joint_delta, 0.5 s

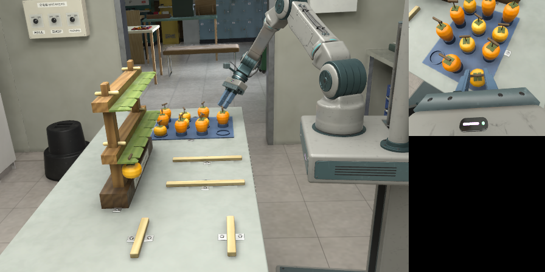R joints 64 53 9 86 42 55 -125, 479 -413 71, 51 39 -76, 61 -79 0, 31. Torso joints 582. Base. Camera 280 1264 581, 16 -92 -36, -99 -15 -5

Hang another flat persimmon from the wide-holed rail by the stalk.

R458432492554489446528499 B500500500
